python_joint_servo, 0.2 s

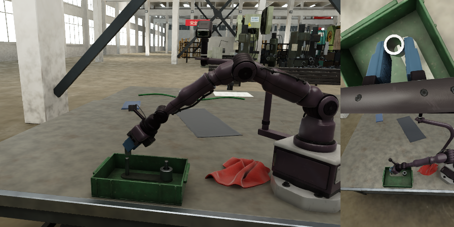R joints 24 62 -27 73 13 9 24, 458 -436 907, 34 -60 -72, -90 -44 -5, 22. Camera 906 404 1259, -58 -78 -24, -80 59 2
arm.servo_j([0.413, 1.085, -0.474, 1.271, 0.236, 0.155, 0.419])
arm.gripper.move(0.022)

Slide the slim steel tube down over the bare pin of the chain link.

arm.servo_j([0.387, 1.125, -0.514, 1.292, 0.215, 0.040, 0.404])
arm.gripper.move(0.000)
